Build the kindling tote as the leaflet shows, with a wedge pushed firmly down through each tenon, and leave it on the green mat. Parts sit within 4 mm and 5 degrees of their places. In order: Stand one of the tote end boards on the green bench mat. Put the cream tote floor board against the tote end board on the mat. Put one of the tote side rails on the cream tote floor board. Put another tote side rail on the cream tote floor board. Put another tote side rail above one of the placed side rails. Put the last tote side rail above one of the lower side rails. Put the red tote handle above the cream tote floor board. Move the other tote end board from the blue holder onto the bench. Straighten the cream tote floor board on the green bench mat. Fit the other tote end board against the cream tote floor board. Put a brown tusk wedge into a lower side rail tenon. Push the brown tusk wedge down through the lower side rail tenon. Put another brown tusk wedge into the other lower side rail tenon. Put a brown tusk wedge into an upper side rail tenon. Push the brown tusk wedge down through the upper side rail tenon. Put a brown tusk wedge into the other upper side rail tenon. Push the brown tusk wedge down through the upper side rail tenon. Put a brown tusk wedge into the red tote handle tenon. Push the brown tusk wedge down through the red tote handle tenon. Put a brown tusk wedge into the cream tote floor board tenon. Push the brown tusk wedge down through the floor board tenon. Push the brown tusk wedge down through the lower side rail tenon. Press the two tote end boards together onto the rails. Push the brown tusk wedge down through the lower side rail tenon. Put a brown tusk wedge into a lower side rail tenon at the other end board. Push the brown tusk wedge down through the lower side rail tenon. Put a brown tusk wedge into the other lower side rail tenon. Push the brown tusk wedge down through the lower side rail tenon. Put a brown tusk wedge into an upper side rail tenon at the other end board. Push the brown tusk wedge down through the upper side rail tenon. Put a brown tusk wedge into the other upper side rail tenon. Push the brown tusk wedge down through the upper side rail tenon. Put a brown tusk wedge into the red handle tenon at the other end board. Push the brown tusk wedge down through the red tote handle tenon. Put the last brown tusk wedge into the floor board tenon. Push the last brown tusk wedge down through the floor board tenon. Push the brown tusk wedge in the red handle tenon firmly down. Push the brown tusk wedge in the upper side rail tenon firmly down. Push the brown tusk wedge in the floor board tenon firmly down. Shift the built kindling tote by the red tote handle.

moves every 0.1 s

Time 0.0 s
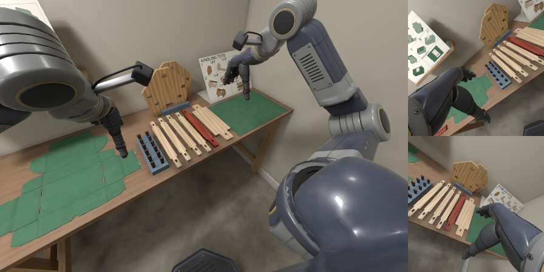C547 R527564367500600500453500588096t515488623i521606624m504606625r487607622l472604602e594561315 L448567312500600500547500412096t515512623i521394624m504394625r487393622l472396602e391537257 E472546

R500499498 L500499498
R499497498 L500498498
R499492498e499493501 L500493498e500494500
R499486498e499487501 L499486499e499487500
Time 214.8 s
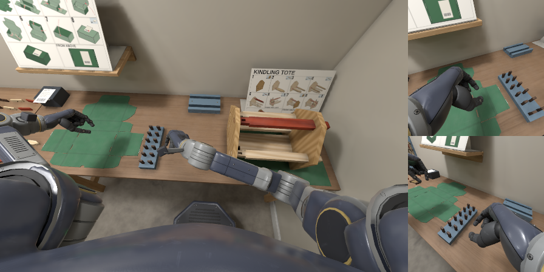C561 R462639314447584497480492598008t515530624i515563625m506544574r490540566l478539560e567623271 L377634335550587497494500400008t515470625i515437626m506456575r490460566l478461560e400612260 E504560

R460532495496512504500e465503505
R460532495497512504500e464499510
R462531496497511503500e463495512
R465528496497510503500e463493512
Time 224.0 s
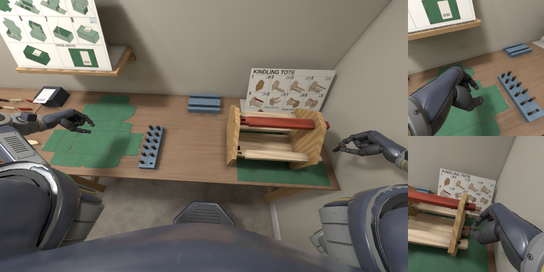C561 R625620306461589525527485595000t516538624i517556625m507545563r490543556l478542551e587623234 L377633335550587497494500400008t515470625i515437626m506456575r490460566l478461560e400612260 E504560

R520532533509505500500
R514534536509504501500
R509533539508503501500
R504530541507502502500
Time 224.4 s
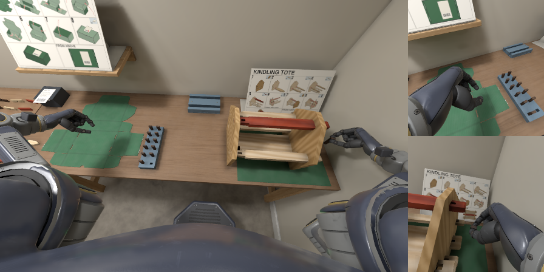C561 R633636324462584540533473590000t517538624i516556625m507545563r490543556l478542551e585624239 L377633335550587497494500400008t515470625i515437626m506456575r490460566l478461560e400613260 E504560

R496526542506498504500
R490521541505495505500
R484513535503492506500
R481506528501489506500
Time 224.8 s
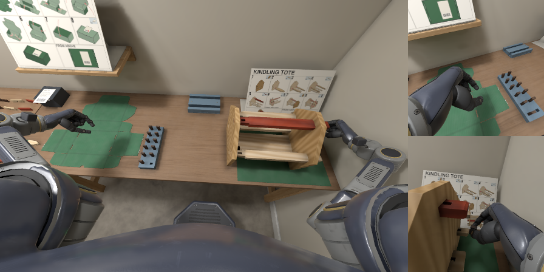C561 R630646341452577542529469591000t517538624i516556625m507545563r490543556l478542551e590621247 L377633335550587497494500400008t515470625i515437626m506456575r490460566l478461560e400613260 E504560

R480501520500488505500t500509497
R480498515499488505500
R485498510499491504500
R490498505500494502500
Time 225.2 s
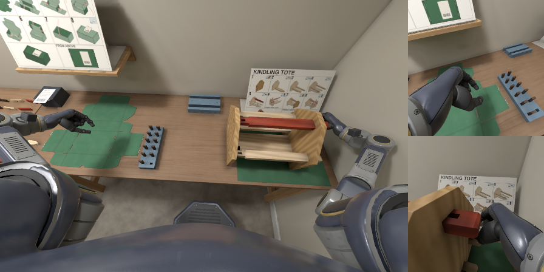C561 R621646348440574532516472595000t517538624i516556625m507545563r490543556l478542551e595616254 L377633335550587497494500400008t515470625i515437626m506456575r490460566l478461560e400613260 E504560

R495499501
hold
hold
R498504499
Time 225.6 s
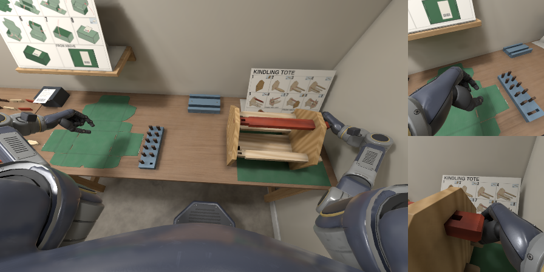C561 R620646349439573530513472595000t517538624i516556625m507545563r490543556l478542551e595616255 L377633335550587497494500400008t515470625i515437626m506456575r490460566l478461560e400613260 E504560

R497508500499500499500
R498508500
R499505499
R499503497
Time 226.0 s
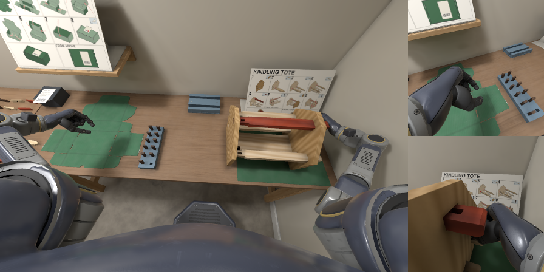C561 R619649349440574530513473595000t516538624i516557625m507545563r490543556l478542551e595616255 L377633335550587497494500400008t515470625i515437626m506456575r490460566l478461560e400613260 E504560

R499501495
R499500494
R499500495e500501495
R499501497e501500496
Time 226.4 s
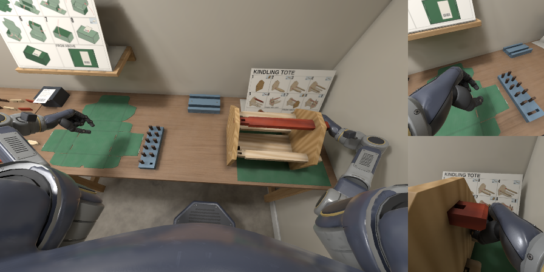C561 R619649347440574530513472595000t515538624i516557625m507545563r490543556l478542551e594617254 L377633335550587497494500400008t515470625i515437626m506456575r490460566l478461560e400613260 E504560

hold
R500501503496500500500
R500501508493501499500
R500501508497501499500
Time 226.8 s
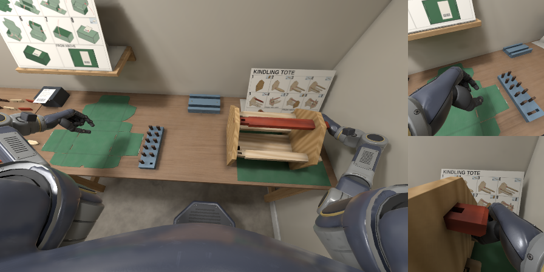C561 R619650349440576526514478596000t515538624i516556625m507545563r490543556l478542551e596616255 L377633335550587497494500400008t515470625i515437626m506456575r490460566l478461560e400613260 E504560

R500501505502500499500
R500502502504500499500
R500502501505500499500
hold
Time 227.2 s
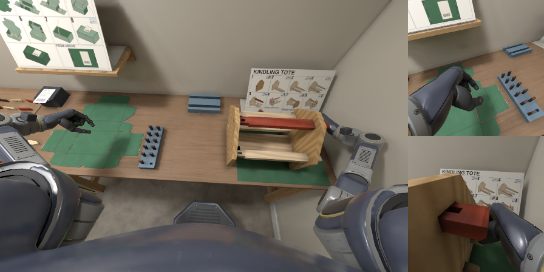C561 R620651351441575530513473595000t516538624i516557625m507545563r490543556l478542551e595616256 L377633335550587497494500400008t515470625i515437626m506456575r490460566l478461560e400613260 E504560

hold
Ri502489496
hold
Rt501507498i501492497
R499499498t500502499i500497499
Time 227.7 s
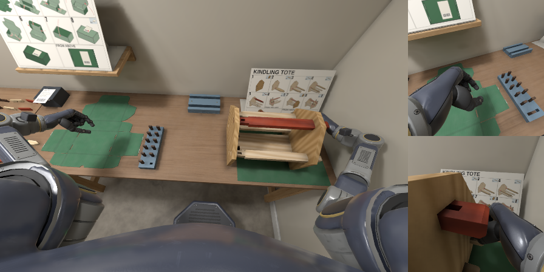C561 R619651351442575530513472595000t516538624i516557625m507545563r490543556l478542551e595616256 L377633335550587497494500400008t515470625i515437626m506456575r490460566l478461560e400613260 E504560

R499499497t500499500i500501500
R499500496t500498500i500502500
R499499495501500499500t501496500i500503500
R500496495502499499500t501496500i500503500
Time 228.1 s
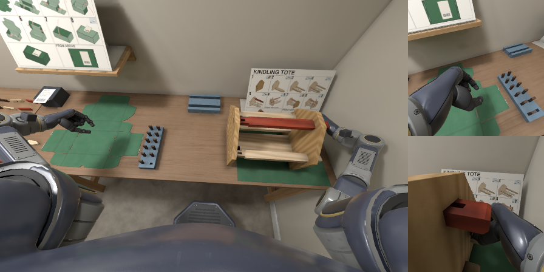C561 R619651349442576531513471595001t515536623i516560625m507545563r490543556l478542551e594617255 L377633335550587497494500400008t515470625i515437626m506456575r490460566l478461560e400613260 E504560

R500493495504497498500
R500494494504496498500t501497501
R500498494503497498500
R500504496502498499500t501499500
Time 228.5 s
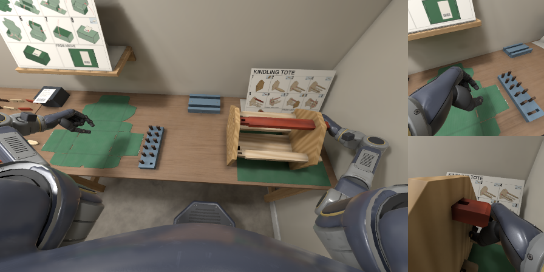C561 R619649348443576532507466594006t516533624i516562625m507545563r490543556l478542551e595617254 L377633335550587497494500400008t515470625i515437626m506456575r490460566l478461560e400613260 E504560

R500510498t500499500m500500502r500499502l500499501
R500511500m500497504r501496503l501498505
R501509500m500497504r501497503
R501507499m500498503r500499502
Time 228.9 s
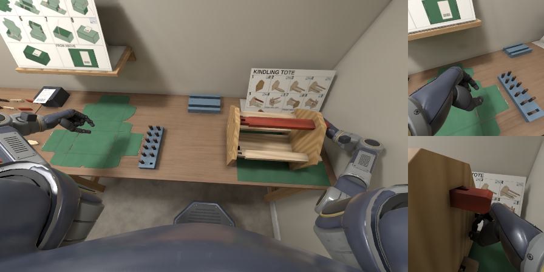C561 R620654348443576532507466594005t516532624i516562626m507542566r490540559l479540555e595617255 L377633335550587497494500400008t515470625i515437626m506456575r490460566l478461560e400613260 E504560

R500506499i499500500m500500502r500500501l500500501
Rm500500502r500500502l500500501
R500501499
Rm500500502
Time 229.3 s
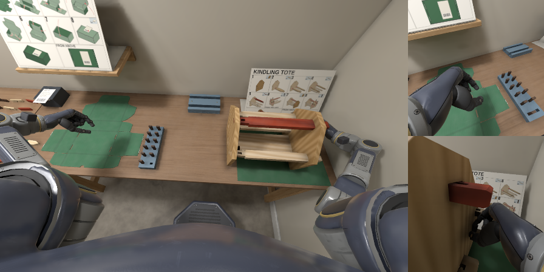C561 R620655348443576532507466594005t516532624i515562626m507542568r490540561l478540557e595617256 L377633335550587497494500400008t515470625i515437626m506456575r490460566l478461560e400613260 E504560

Rr500501501
Rm500501501
Rm500501501r500501501
Ri500499499
hold
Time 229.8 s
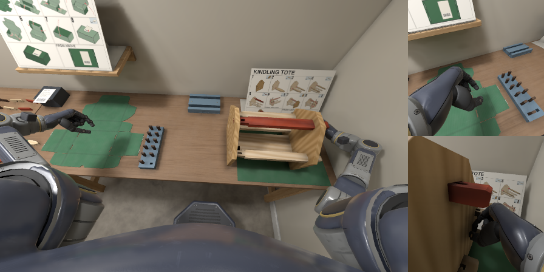C561 R620655348443576532507466594006t516532624i515563626m507543570r490541562l478540557e595617256 L377633335550587497494500400008t515470625i515437626m506456575r490460566l478461560e400613260 E504560

R500499499t500499500i500500499
R500496499t499499500
R504493498500502501500m500500501
R508492495500506501500i500501501m500500502r500500502l500500501
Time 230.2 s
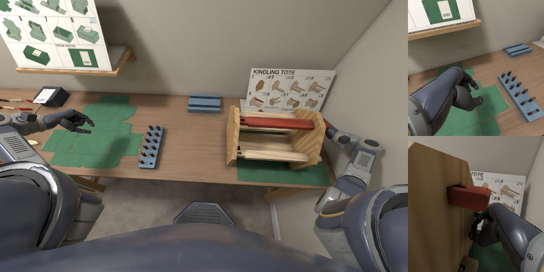C561 R620654347443575532508466594007t515531624i515562625m507543570r490541562l478540557e595617255 L377633335550587497494500400008t515470625i515437626m506456575r490460566l478461560e400613260 E504560

R514493491501511500500
R519494486501515500500t500499500m499500502l501499502
R520491479501516500500m499500502r500500502l500500501
R519487472501515499500l500500501
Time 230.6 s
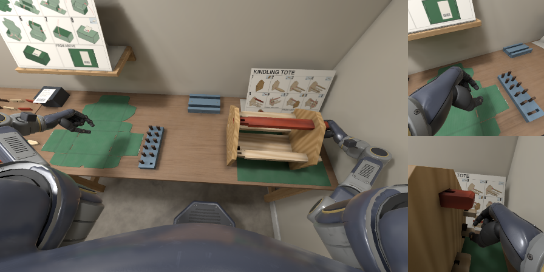C561 R628650342451575544527465590008t515530624i516563626m506543573r491541565l479539558e589622248 L377633335550587497494500400008t515470625i515437626m506456575r490460566l478461560e400613260 E504560

R515481466500511498500r500499501l500500501e484510478
R509475462499506497500e488507480
R501470460499501497500
R494468460498497498500
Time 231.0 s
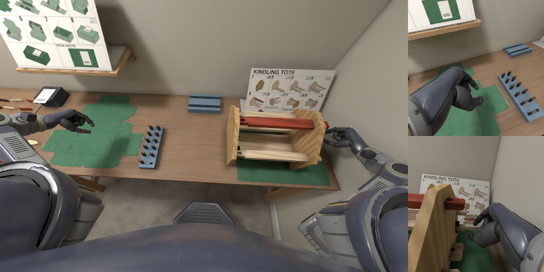C561 R632640326459577549536464586008t515530624i516563626m506543574r491540566l479539559e582625240 L377633335550587497494500400008t515470625i515437626m506456575r490460566l478461560e400613260 E504560

R488467462497494498500
R483467465497491498500
R477468468496490499500
R471470471495489500500
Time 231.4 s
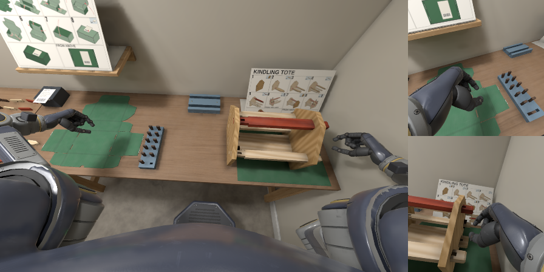C561 R625625311457581541526468591008t515530624i516563626m506543574r491540566l479539559e580626236 L377633335550587497494500400008t515470625i515437626m506456575r490460566l478461560e400613260 E504560

R464474477494489500500
R458478484493489500500e498500496
R453484490492489500500e497501497
R450489495491489500500
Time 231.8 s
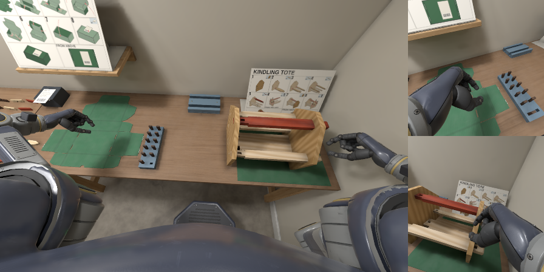C561 R607616303453585525511477597008t515530624i516563626m506543574r491540566l479539559e578627234 L377633335550587497494500400008t515470625i515437626m506456575r490460566l478461560e400613260 E504560

R449492500490489500500
R448495503489489500500
R448497504489490500500
R448498504490491500500
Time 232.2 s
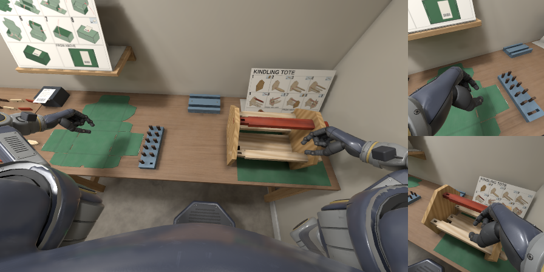C561 R584614303452588504496493600008t515530624i516563626m506543574r491540566l479539559e577627237 L377633335550587497494500400008t515470625i515437626m506456575r490460566l478461560e400613260 E504560

R448499504490491500500e505498503
R449500505490491499500e516494498
R449500505490492499500e525490500
R449501504491493499500e531486505
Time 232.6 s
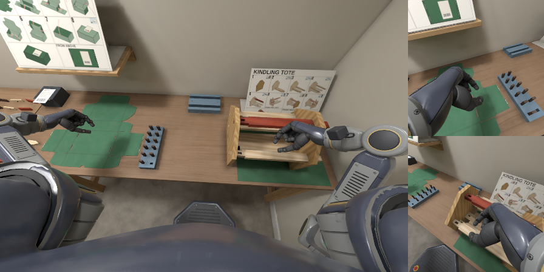C561 R563614304454588486484507598008t515530624i516563626m506543574r491540566l479539559e583625238 L377633335550587497494500400008t515470625i515437626m506456575r490460566l478461560e400613260 E504560

R449502504492493499500e536482511
R448502504492494499500e530482523
R448503503494495499500e515488532
R448504502496496499500e503494536
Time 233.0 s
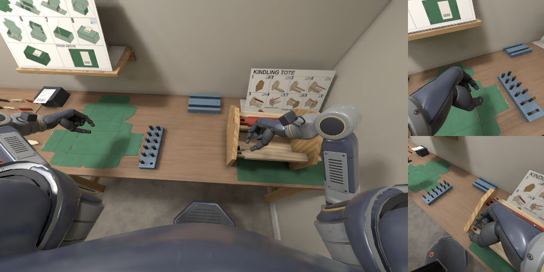C561 R540615306458586470475521595008t515530624i516563626m506543574r491540566l479539559e595618248 L377633335550587497494500400008t515470625i515437626m506456575r490460566l478461560e400613260 E504560

R448505501498498499500e496497535
R449507500500499499500e490498532
R450510499501501499500e484502528
R451513500503502500500e480504522
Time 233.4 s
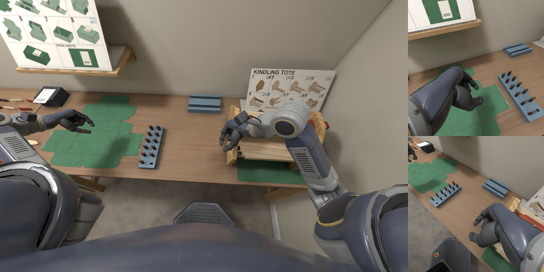C561 R514618306462586466473525593008t515530624i516563626m506543574r491540566l479539559e591617262 L377633335550587497494500400008t515470625i515437626m506456575r490460566l478461560e400613260 E504560

R452516501504503501500e476508515
R453518501504505502500e471512508
R454521501505506502500e472511505
R454523502505506502500
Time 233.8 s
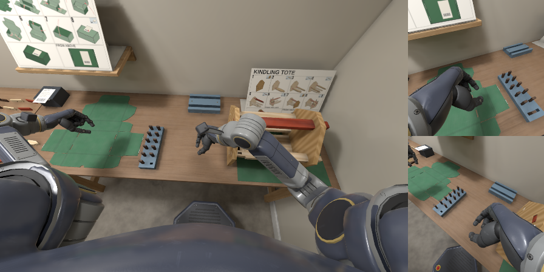C561 R492626307459587473478519596008t515530624i516563626m506543574r491540566l479539559e580621268 L377633335550587497494500400008t515470625i515437626m506456575r490460566l478461560e400613260 E504560

R455523502505506502500
R456524502505506502500
R456525502505507502500e475502509
R456526502505507502500e474500511
